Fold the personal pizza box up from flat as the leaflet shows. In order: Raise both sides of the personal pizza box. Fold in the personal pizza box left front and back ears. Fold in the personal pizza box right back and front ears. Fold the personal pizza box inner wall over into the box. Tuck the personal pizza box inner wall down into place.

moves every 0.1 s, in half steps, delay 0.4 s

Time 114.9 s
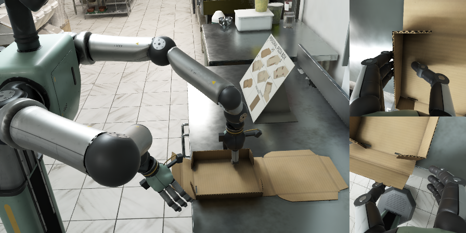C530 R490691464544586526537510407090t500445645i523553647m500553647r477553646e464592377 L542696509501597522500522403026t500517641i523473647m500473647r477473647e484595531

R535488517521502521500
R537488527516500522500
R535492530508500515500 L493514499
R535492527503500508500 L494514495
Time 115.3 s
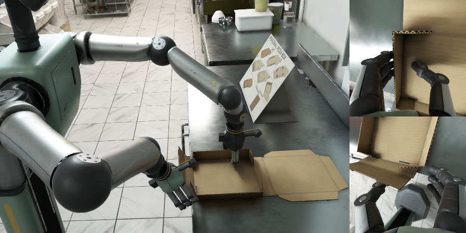C530 R496688465534583545531535412089t500446645i523553647m500553647r477553646e454594366 L542696509501597522500522403026t500517641i523473647m500473647r477473647e485595531

R531496519i500498500
R529498512497500500500i500497500
R526500509492500501500t500499500i500496500 L494514498
R528500511487500499500i500496501m500499500e533478539
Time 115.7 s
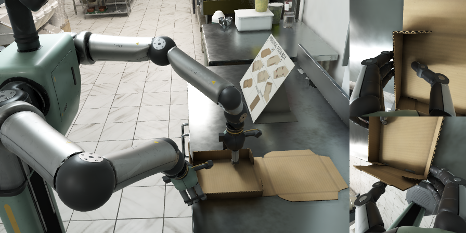C530 R503686469523581554525549416089t500446645i523555646m500553647r477553646e456594369 L542696509501597523500523403025t500516641i523473647m500473647r477473647e484595531

R529502512483500498500i500495501e537474548
R528506511477502499500t500498501e539478555
R523508510474502499500e540480561
R518510510473502500500i500495501e538484562
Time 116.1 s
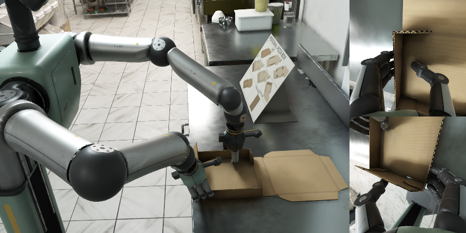C530 R509686471521583552524547415089t500446645i523555646m500554647r477553646e461593374 L542696509501597523500523403025t500516641i523473647m500473647r477472647e484595530

R513512509473502500500e537484567
R510514506474500499500 L493512499
R507514498480500499500t500501500i500496500 L493496502
R501516493 L495478506499502502500
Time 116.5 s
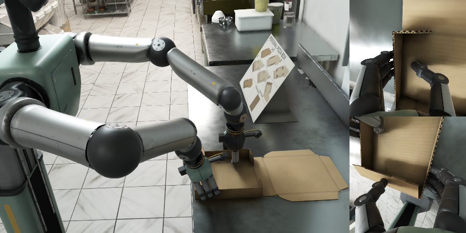C530 R514688471521589539525534409090t500445645i523554647m500553647r477553646e468588383 L542696509501597523500523403025t500515641i523473647m500473647r477472647e484596530

R498514490t500505500 L496464510494500500500
R496512489t500507501 L495460515490500499500t500505501i500502500m500502500r500502500
Rt500510501i500501500 L497474513492500501500t500504501
Rt500511501i500503500
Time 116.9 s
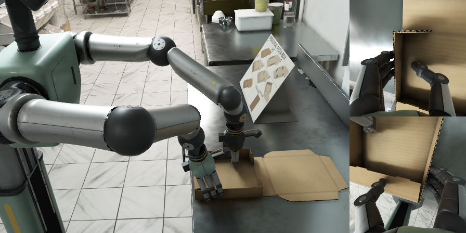C530 R516689472521594526525520405094t500441645i523552647m500553647r477553646e473585393 L542695509501597523499523403026t500517642i523473647m500473647r477473646e484595530

Rt500512502
Rt500513502
R498498499500500500500t500514502 L497498500
Rt500514501
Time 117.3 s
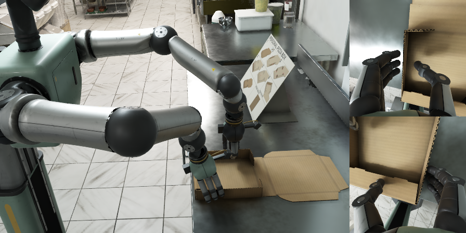C530 R517690471521594525525520405097t500438644i523550647m500553647r477553646e473585393 L542689511500598518499518402030t500524644i523476646m500476647r477476646e486588539

hold
hold
Rt500506500
Rt500505500 L494496500498496499500
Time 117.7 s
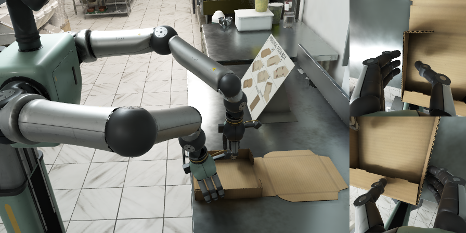C530 R517690470521594526524521405090t500445645i523552647m500553647r477553646e473585392 L542689511500598518499518402031t500525645i523476646m500476647r477476646e486588539

R495506496t500504500 L487482499495486496500
R495508493494500500500t500503500 L479470497491472495500
R494510492492498501500 L467464495488458495500
R494510492493498499500t500502501 L458466493487448494500e497476558
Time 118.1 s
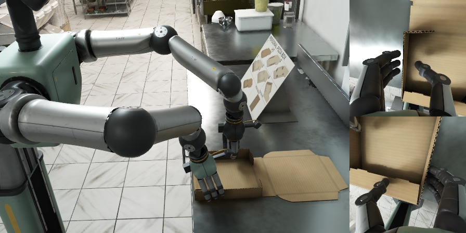C530 R517689471521594526524521405086t500449645i523552647m500553647r477553646e473585392 L542688511500598518499518402031t500525645i523476646m500476647r477476646e486588539

R494510492493498499500t500502501 L451478489487438494500e496482557
R492508493t500502501 L445488484487430494500e494492556
Rt500502500 L436494482487420494500e494500553
L432496478485414495500e492498549
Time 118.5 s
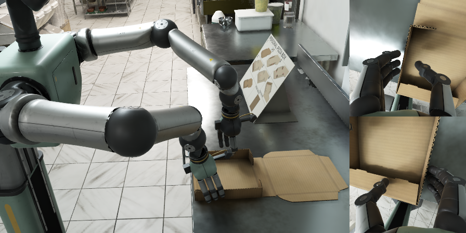C530 R517690470521595524525519405087t500448645i523552647m500553647r477553646e473585393 L536682510500599511524510404031t500525645i523476646m500476647r477476646e486583552

L429496475486412498500e493498539
Rt500502500 L432496478489418501500e495506530
L440496480492428501500e497514521
L452502482493440502500e499520513
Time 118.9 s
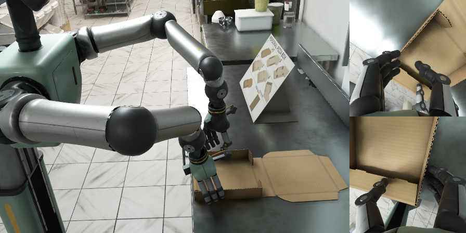C530 R517691469521595523525517405088t500447645i523552647m500553647r477553646e473585393 L526680507502600503566501425031t500525645i523476646m500476647r477476646e485581561

Rt500501500 L466512487496456502500
L478522492499472502500
R494504498 L490536494502486507500
R493504499493500502500 L497542495504496511500
